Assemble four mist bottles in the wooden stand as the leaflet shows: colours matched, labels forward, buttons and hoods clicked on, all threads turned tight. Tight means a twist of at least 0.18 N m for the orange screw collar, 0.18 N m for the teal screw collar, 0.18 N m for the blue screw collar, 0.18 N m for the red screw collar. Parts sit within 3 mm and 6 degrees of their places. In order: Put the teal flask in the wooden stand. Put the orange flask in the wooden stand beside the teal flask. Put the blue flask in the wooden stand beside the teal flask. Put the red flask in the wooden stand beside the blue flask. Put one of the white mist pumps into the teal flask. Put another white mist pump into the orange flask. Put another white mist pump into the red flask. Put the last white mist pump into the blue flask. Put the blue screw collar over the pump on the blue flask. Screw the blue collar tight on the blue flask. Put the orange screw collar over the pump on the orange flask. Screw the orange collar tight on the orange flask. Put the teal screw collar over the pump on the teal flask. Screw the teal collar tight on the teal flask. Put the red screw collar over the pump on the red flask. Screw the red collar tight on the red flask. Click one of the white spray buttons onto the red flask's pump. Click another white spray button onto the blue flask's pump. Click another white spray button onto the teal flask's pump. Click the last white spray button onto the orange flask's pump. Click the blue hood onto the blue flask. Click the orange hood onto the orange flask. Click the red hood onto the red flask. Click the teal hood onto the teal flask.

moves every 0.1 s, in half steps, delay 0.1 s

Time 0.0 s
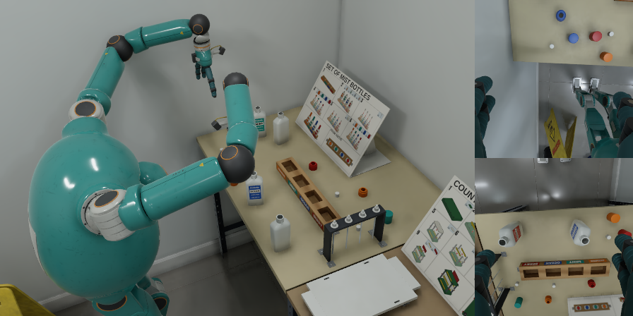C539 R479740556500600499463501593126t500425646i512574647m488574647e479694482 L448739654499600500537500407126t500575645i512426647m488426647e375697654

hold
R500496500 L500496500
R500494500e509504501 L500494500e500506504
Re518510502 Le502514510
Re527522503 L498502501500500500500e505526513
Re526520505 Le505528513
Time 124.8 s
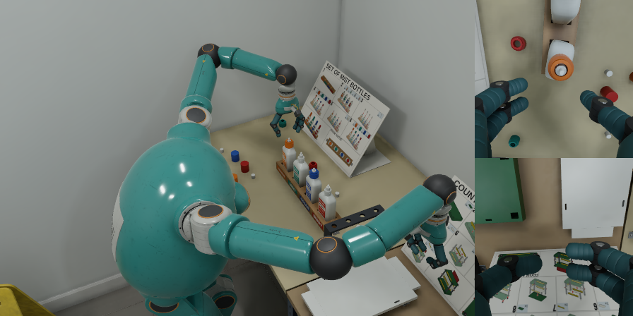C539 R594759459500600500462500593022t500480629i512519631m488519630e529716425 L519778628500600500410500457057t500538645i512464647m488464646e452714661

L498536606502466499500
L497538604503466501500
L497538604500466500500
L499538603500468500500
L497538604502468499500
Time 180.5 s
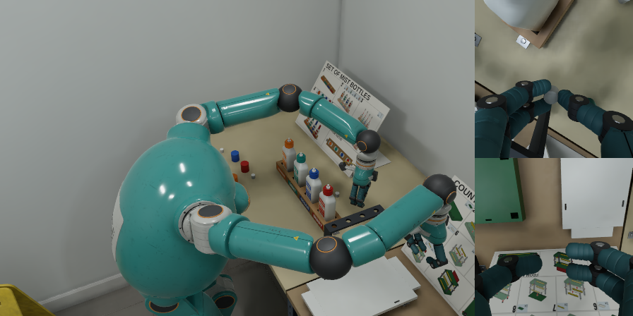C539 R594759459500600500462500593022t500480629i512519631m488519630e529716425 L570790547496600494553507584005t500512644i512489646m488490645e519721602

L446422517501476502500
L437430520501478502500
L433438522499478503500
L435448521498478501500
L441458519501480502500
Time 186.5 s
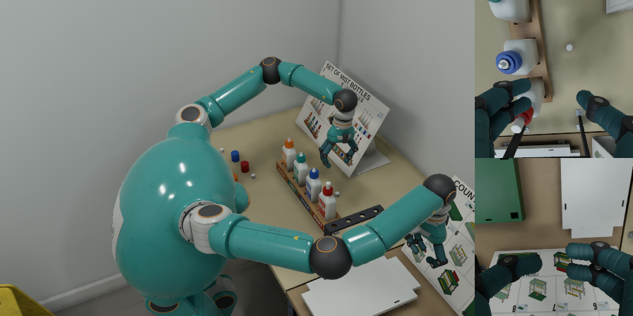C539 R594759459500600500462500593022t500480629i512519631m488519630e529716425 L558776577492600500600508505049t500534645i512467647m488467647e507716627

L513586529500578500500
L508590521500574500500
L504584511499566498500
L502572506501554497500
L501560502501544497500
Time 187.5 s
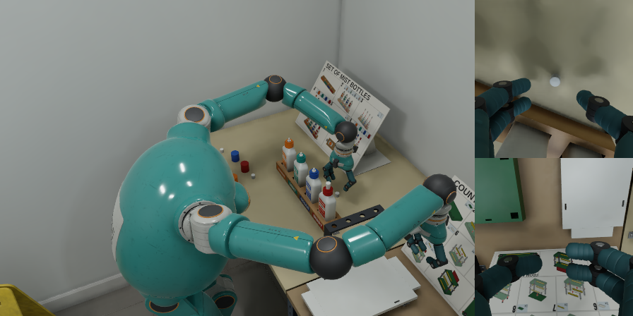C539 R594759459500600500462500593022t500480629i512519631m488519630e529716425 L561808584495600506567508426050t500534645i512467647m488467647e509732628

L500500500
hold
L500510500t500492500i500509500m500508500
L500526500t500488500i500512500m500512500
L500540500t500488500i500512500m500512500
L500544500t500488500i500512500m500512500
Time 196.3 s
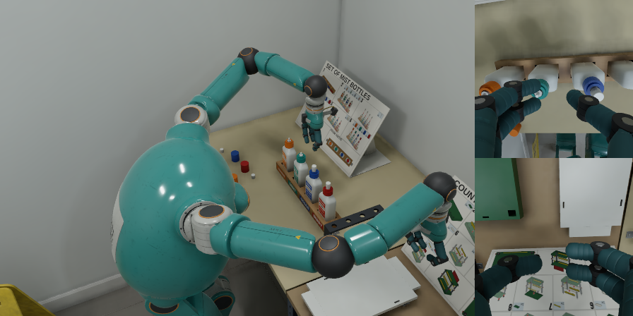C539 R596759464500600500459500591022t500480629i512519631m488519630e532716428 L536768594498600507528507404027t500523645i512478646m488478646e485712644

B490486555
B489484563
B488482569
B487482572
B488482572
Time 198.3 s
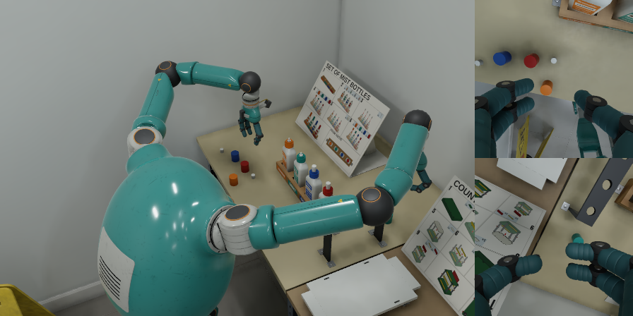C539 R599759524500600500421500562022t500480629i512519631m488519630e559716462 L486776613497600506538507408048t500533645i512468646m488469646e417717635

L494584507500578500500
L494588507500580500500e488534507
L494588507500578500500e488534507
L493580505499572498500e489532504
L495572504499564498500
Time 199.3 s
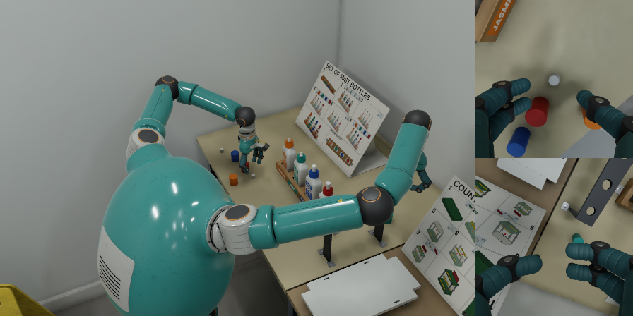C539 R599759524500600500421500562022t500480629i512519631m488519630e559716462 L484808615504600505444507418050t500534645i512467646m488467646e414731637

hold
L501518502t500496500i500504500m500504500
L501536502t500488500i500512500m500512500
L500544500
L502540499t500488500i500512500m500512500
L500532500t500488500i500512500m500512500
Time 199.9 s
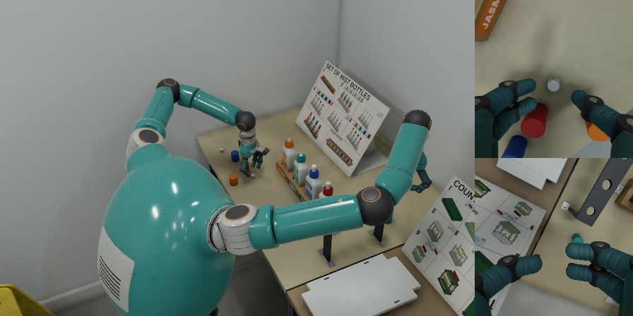C539 R599759524500600500421500562022t500480629i512519631m488519630e559716462 L484815615503600505444506417030t500524645i512477646m488477646e415735637

L500524500t500489500i500511500m500511500
L500516500t500497499i500502499m500502499
L500510500t500498500i500502500m500502500
L500504500t500498500i500501500m500501500
Lt500493498i500505499m500505499
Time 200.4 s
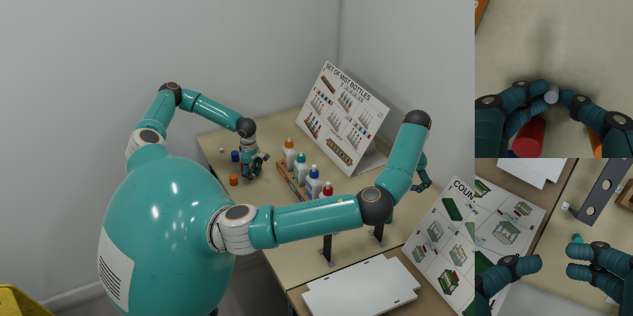C539 R599759524500600500421500562022t500480629i512519631m488519630e559716462 L484820615504600505444506417012t500515645i512485646m488486646e416737637

Lt500490496i500508497m500508497
Lt500491496
Li500507498m500507498
L500500500m500507498
L500496500i500505499
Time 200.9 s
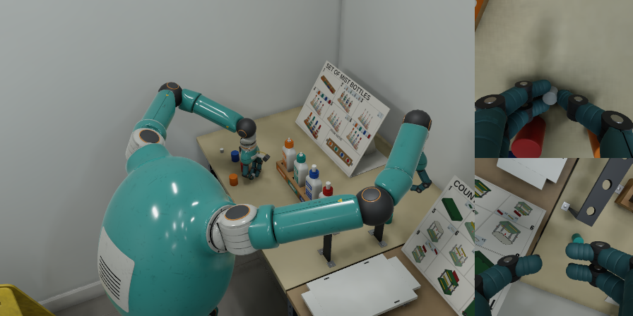C539 R599759524500600500421500562022t500480629i512519631m488519630e559716462 L484820615504600505444507417005t500511644i512489645m488488646e416738637

L500480500500498500500
L504456499500496500500i500505498
L513432495500488500500
L524418491500480500500e518460497
L538414483500474500500e536460493
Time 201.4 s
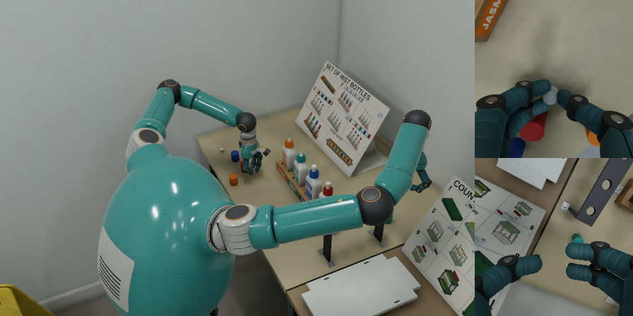C539 R599759524500600500421500562022t500480629i512519631m488519630e559716462 L486809614504600506449507414005t500511644i512489646m488489646e417731636

L553418477500472500500e553468488
L565424475500474500500e566472483
L570434471501474502500
L576436468500474500500
L579440467500476500500
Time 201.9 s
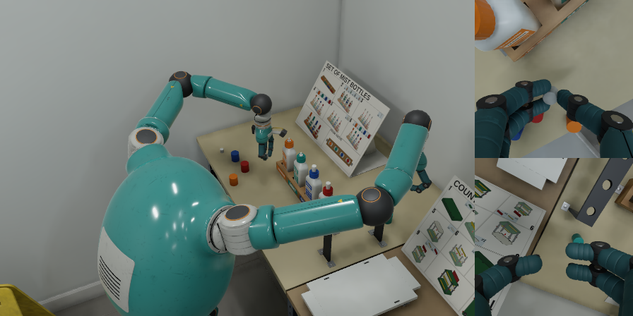C539 R599759524500600500421500562022t500480629i512519631m488519630e559716462 L502788608502600507472507404005t500511644i512489646m488489646e434724631

L580444469500476500500
L580444469500476500500
L576448468502478499500
L566454472502480499500
L550464480499484498500
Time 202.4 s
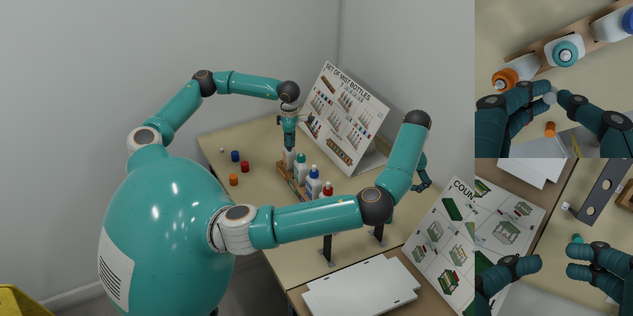C539 R599759524500600500421500562022t500480629i512519631m488519630e559716462 L521775600500600507492507401005t500511644i512489646m488489646e451719622

L534476487499490498500
L517490493
hold
L500500500
hold
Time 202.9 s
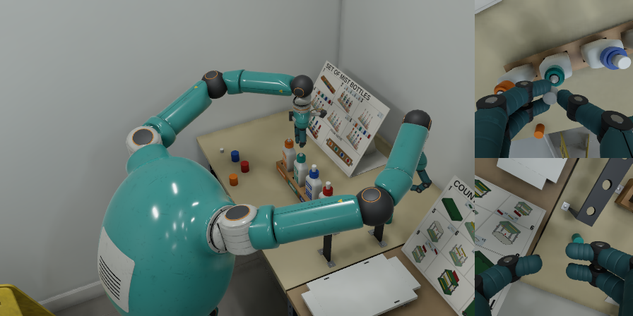C539 R599759524500600500421500562022t500480629i512519631m488519630e559716462 L529769597500600507500507400005t500511644i512489646m488489646e458717615

L500502500
L500516500
L497532499
L498536501
L500530500
L500520500
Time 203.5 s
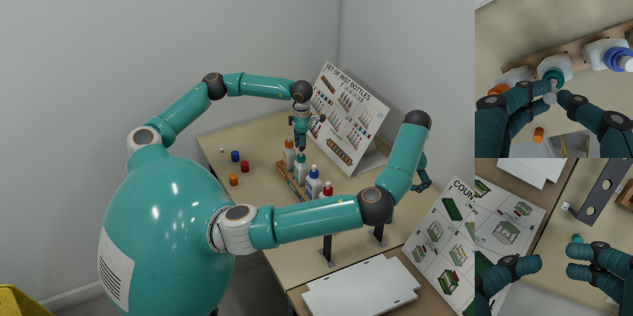C539 R599759524500600500421500562022t500480629i512519631m488519630e559716462 L529774597500600507500507400005t500511644i512489646m488489646e458719616

L500512500500504500500
L498506501500528500500
L498506501500554500500
L498508501500568500500
L498510501500566500500
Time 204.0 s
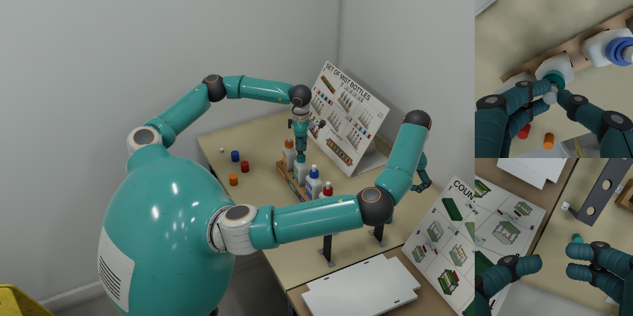C539 R599759524500600500421500562022t500480629i512519631m488519630e559716462 L529778597501600507480507402005t500511644i512489646m488489646e457721617

L498510501500540500500
L498512501500514500500
L498516501
L500518500
hold
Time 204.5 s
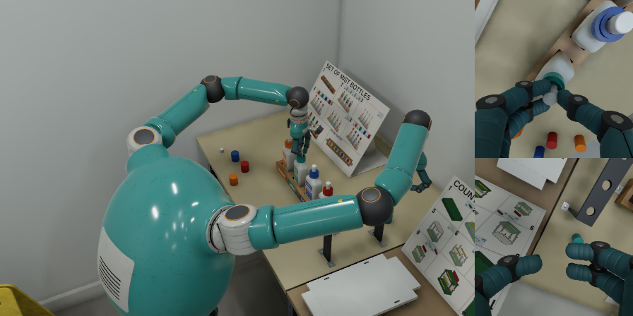C539 R599759524500600500421500562022t500480629i512519631m488519630e559716462 L529780596504600506450507414004t500510644i512489645m488489646e456723618

hold
L498508501t500494498i500506498m500507497
L498500501
L499492503
L501486502
L500486500
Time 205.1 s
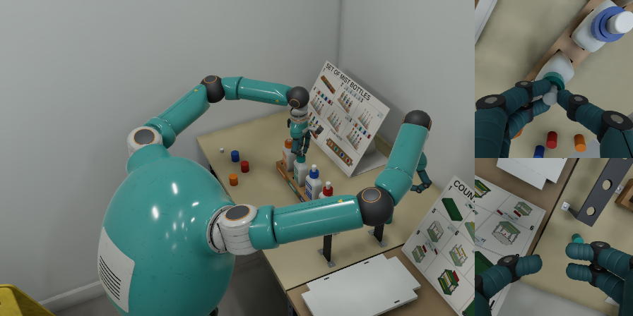C539 R599760524500600500421500562022t500480629i512519631m488519630e559716462 L528779597503600506450507414005t500511644i512489646m488489646e456722618

hold
hold
hold
L500504500500490500500t500495498i500505498
L500506500500482500500i500504499m500506498e503494497
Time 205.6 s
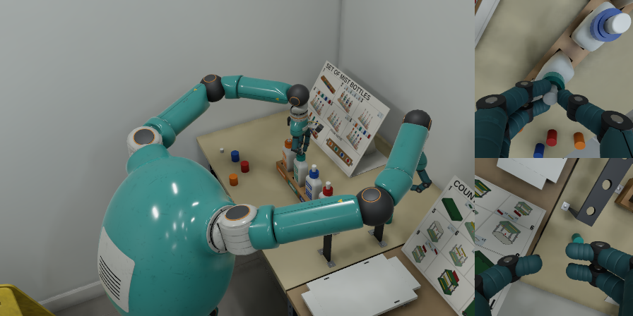C539 R599759524500600500421500562022t500480629i512519631m488519630e559716462 L528778597503600506453507412005t500511644i512489646m488489646e456722618

L500512500t500496499m500505498
L502512499500496500500i500503499
L500510500
Lt500497499
hold
hold
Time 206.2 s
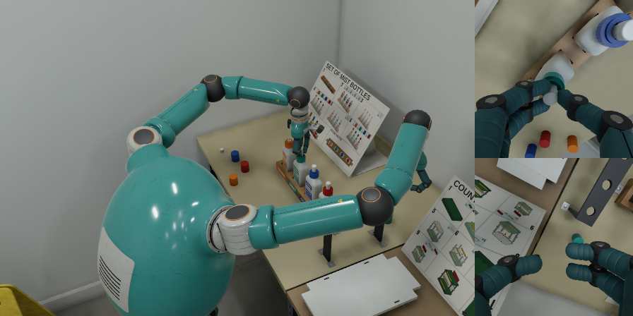C539 R599759524500600500421500562022t500480629i512519631m488519630e559716462 L529780597503600506458507410006t500511645i512489646m488488646e456722618

Lt500498499i500501499m500502499
Lt500499500i500500501m500500501
L500500500500502500500t500502500i500498500m500498500
L498492501t500503500i500497500m500497500
L498476501t500504500i500496500m500496500
L495458504500498500500t500509500i500491500m500491500
L481454516500494500500t500517500i500484500m500484500
L459464533500492500500t500518500i500483500m500483500
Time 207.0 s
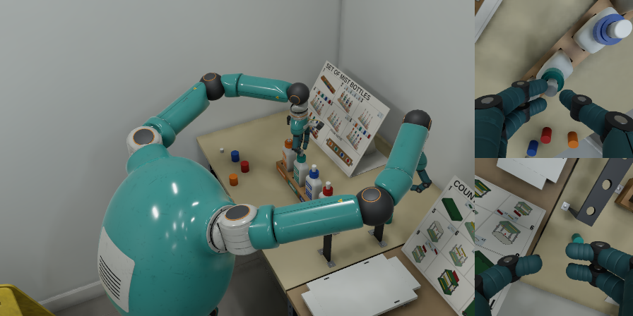C539 R599759524500600500421500562022t500480629i512519631m488519630e559716462 L528775597503600506458507410015t500516645i512484646m488484646e456719618

L439488552500490500500
L421512563501490502500t500507500
L416528567501490502500
L418536566500492500500
L419540563498492501500
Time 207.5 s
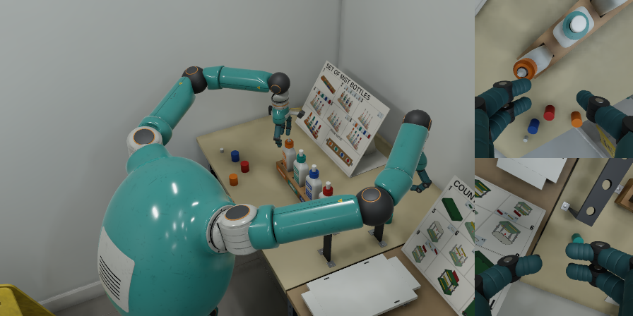C539 R599759524500600500421500562022t500480629i512519631m488519630e559716462 L511773611502600507466508406049t500534645i512467646m488467646e438718629

L419542563498492501500
L422542565500492500500e412508521
L420542565501492502500e418506515
L419542563501492502500e420506510
L419544563500492500500e420506505
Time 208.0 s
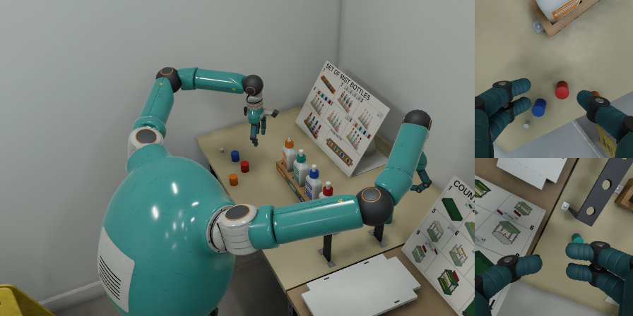C539 R599759524500600500421500562022t500480629i512519631m488519630e559716462 L490784628502600507473507404050t500534645i512467646m488467646e415722636

L422542565500490500500
L421542563500492500500
L419542563500492500500
L421544563500492500500
L429546560500492500500
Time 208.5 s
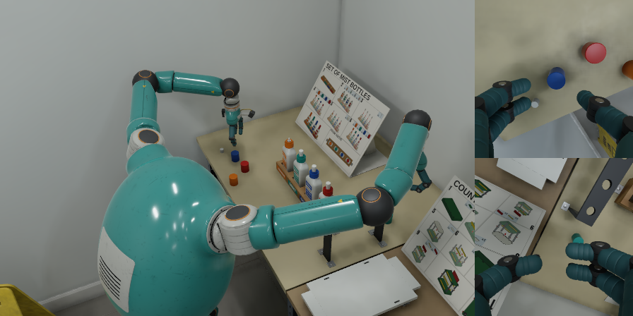C539 R599759524500600500421500562022t500480629i512519631m488519630e559716462 L466797647501600507481507402050t500534645i512467646m488467646e391724635

L435546553500492500500
L452540538500494500500
L472530522500496500500
L488516509
L497506503
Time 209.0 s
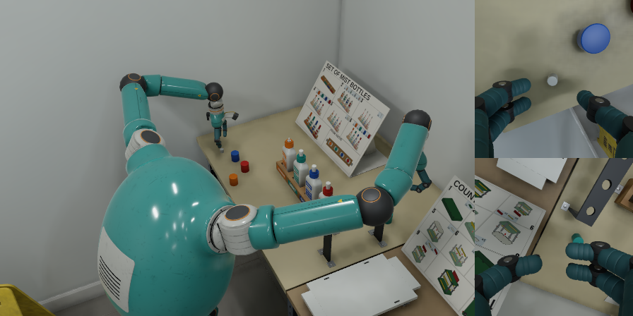C539 R599759524500600500421500562022t500480629i512519631m488519630e559716462 L453807657501600506486506401050t500534645i512467646m488467646e384725634

hold
hold
L500518500t500497500i500504500m500504500
L503536501t500489500i500511500m500512500
L503544501i500511500
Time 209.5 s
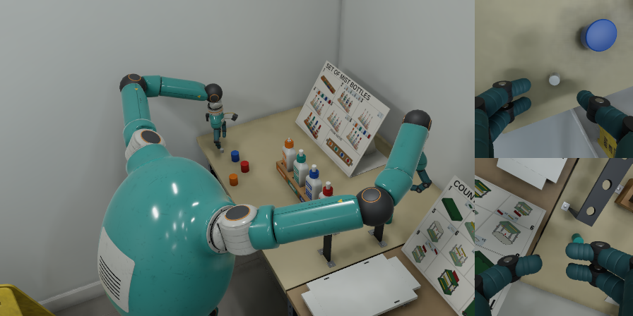C539 R599759524500600500421500562022t500480629i512519631m488519630e559716462 L453810658501600506487506401047t500533645i512469646m488468646e385727635

L501540502t500489500i500511500m500512500e512510504
L500534500t500489500i500511500m500512500
L500524500t500489500i500511500m500511500
L497518499t500499500i500501500m500501500
L500510500t500496499i500504499m500504499
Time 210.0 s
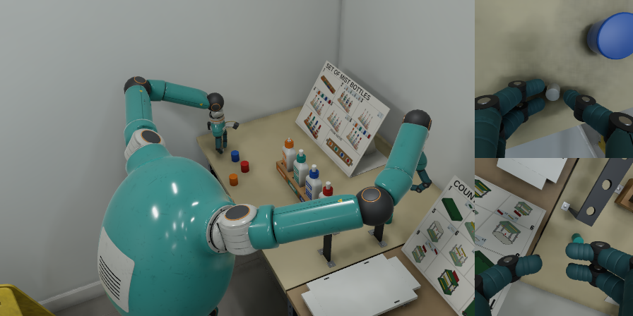C539 R599759524500600500421500562022t500480629i512519631m488519630e559716462 L453819658501600506487506401016t500517645i512484646m488485647e387729635

Lt500499500i500501500m500501500
Lt500496499i500504499m500504499
Lt500493498i500505498m500506498
Lt500491497i500507498m500507498
Lm500506498
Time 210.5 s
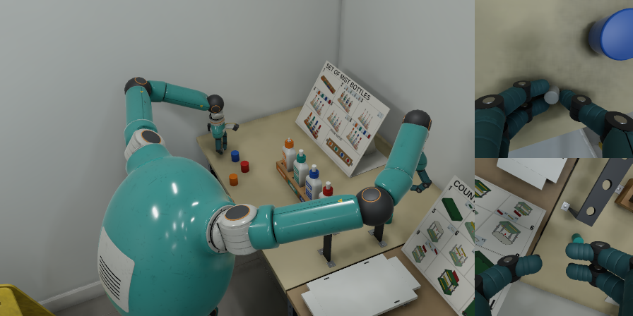C539 R599759524500600500421500562022t500480629i512519631m488519630e559716462 L453820658501600506487507401008t500513644i512487646m488488646e387729635

Li500506498
L501496502i500508498
L502480499
L507460497500498500500m500504499
L525446486500496500500t500493497
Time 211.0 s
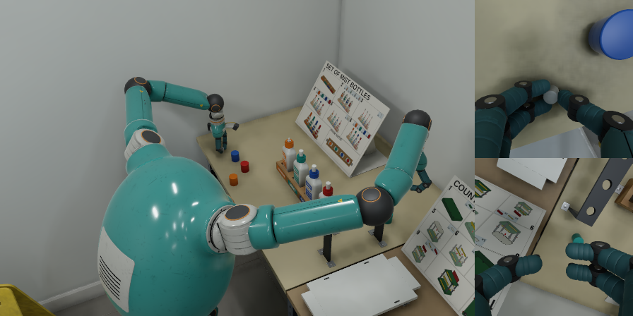C539 R599759524500600500421500562022t500480629i512519631m488519630e559716462 L453818658501600506487507401005t500512644i512488646m488491645e387729635

L546438474501496502500
L563438463501496502500
L571442457500496500500
L577446455500494500500
L579450454500494500500
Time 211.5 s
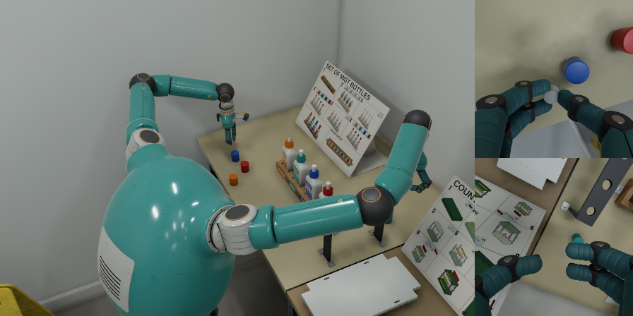C539 R599759524500600500421500562022t500480629i512519631m488519630e559716462 L468801649500600507491507401005t500512644i512488646m488491645e397726636

L579452454500496500500e572490502
L579452454500496500500e570486499
L579452454500494500500
L579452454
L579452454500496500500
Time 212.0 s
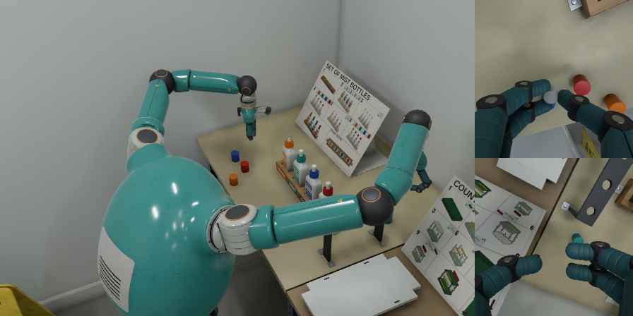C539 R599759524500600500421500562022t500480629i512519631m488519630e559716462 L489788637500600507496507400005t500512644i512488646m488491645e417723636

L578452453500494500500
L578452453
L577454455500496500500
L570458460499496498500i500508497
L562464465499496498500
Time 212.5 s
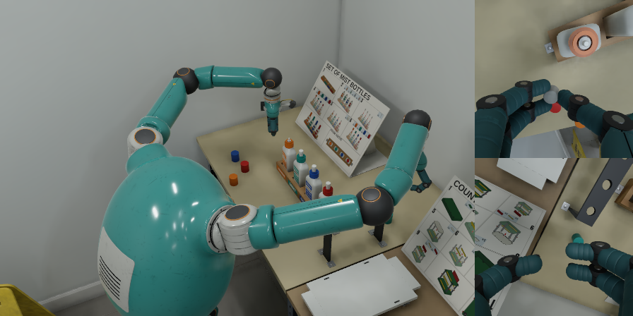C539 R599759524500600500421500562022t500480629i512519631m488519630e559716462 L510775624499600507500507400005t500512644i512488646m488491645e438720629

L547470473
L536478477502498499500
L521488488
hold
hold
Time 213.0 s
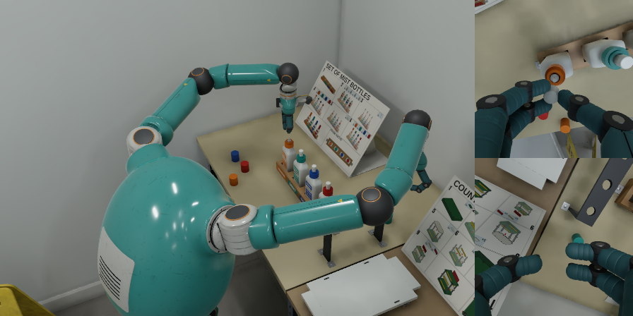C539 R599759524500600500421500562022t500480629i512519631m488519630e559716462 L520769619499600508502508400005t500512644i512488646m488491645e447718624

hold
L500516500
L500530500
L500534500
L500528500e501506502
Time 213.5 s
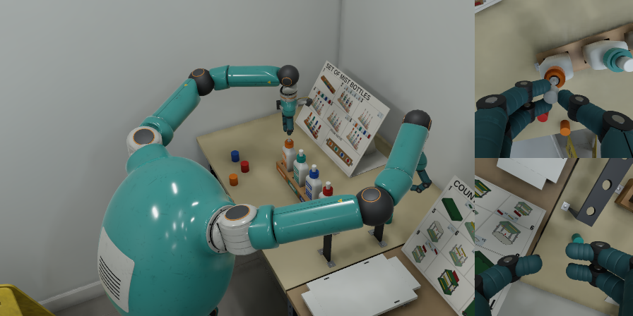C539 R599759524500600500421500562022t500480629i512519631m488519630e559716462 L520773619500600508502508400005t500512644i512488646m488491645e446720625

L500520500
L500510500500504500500
L498506501500528500500
L498506501500556500500
L496508501500568500500
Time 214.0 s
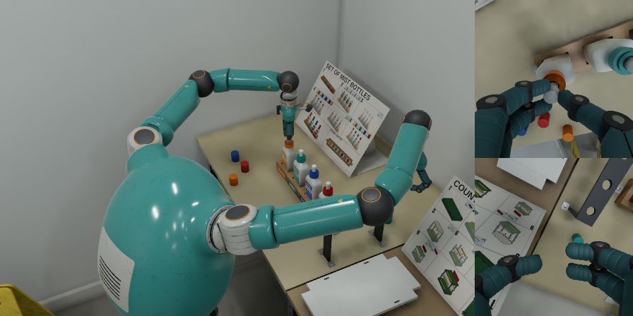C539 R599759524500600500421500562022t500480629i512519631m488519630e559716462 L520777619501600508488508401005t500512644i512488646m488491645e445721626

L498510501498564501500
L500512500498540501500t500493498i500509496
L500514500500514500500
L498514501
L498516501
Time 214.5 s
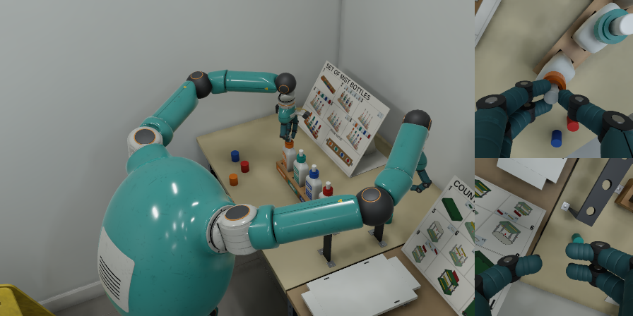C539 R599759524500600500421500562022t500480629i512519631m488519630e559716462 L520779619503600506452507413004t500512644i512489646m488491645e444723627

hold
hold
L500506500
L500500500
L500492500
L500486500
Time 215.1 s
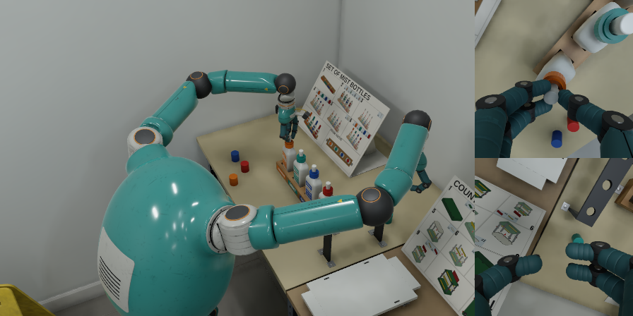C539 R599760524500600500421500562022t500480629i512519631m488519630e559716462 L520779619503600506452507413005t500512645i512489646m488491645e444723627

L500486500500500500500
hold
hold
hold
L500502500500486500500t500494497i500507497m500503499
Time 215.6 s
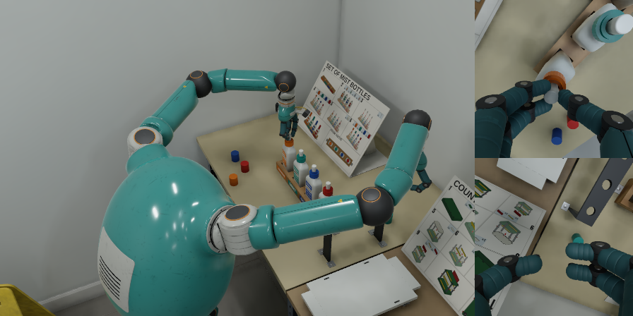C539 R599759524500600500421500562022t500480629i512519631m488519630e559716462 L520777619503600506452507413005t500512645i512489646m488491645e444722626

L500504500500476500500m500502500
L500508500500482500500t500495498i500506498
L500510500
Lm500502499
Lt500496498
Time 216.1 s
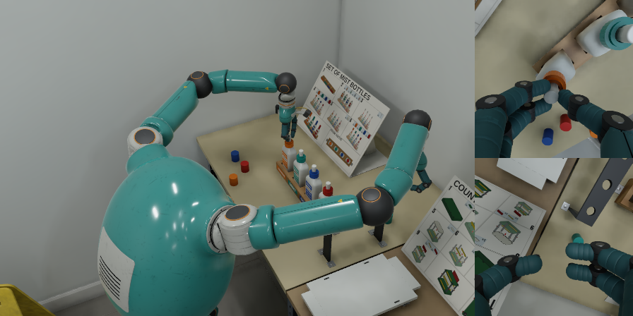C539 R599759524500600500421500562022t500480629i512519631m488519630e559716462 L520779619502600507463507408005t500512645i512488646m488491646e444723626

hold
Li500506498
hold
hold
Lt500496499i500504499m500501500
L500500500500502500500t500499500i500501500
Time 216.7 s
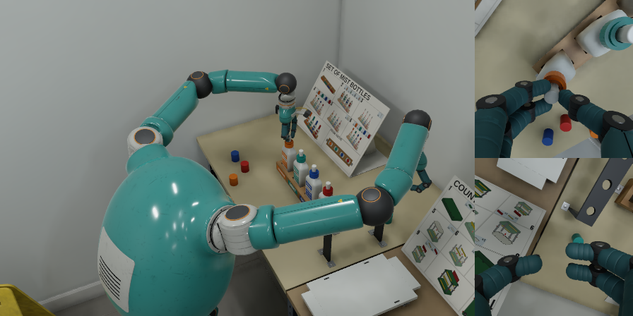C539 R599759524500600500421500562022t500480629i512519631m488519630e559716462 L520779619502600507462507408005t500512645i512489646m488491646e444723626

L500496500t500501500i500499500m500499500
L500490500t500502500i500498500m500498500
L500478500t500503500i500497500m500496500
L496472501t500505500i500496500m500495500
L478486511t500512500i500488500m500485500
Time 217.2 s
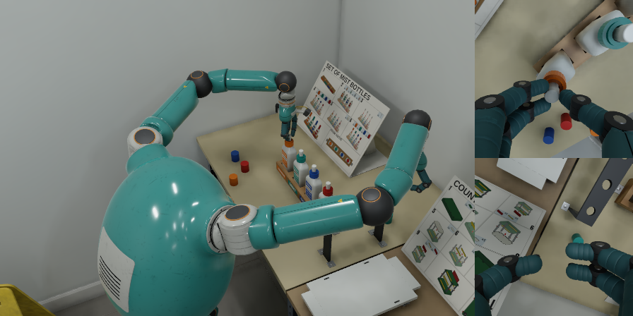C539 R599759524500600500421500562022t500480629i512519631m488519630e559716462 L520777619503600507462507408010t500515645i512486646m488489646e444722626

L457508521t500520500i500480500m500478500
L433526532500498500500t500519500i500480500m500478500
L418538538498498501500t500513500m500485500
L413544540498498501500e413508530
L413546540
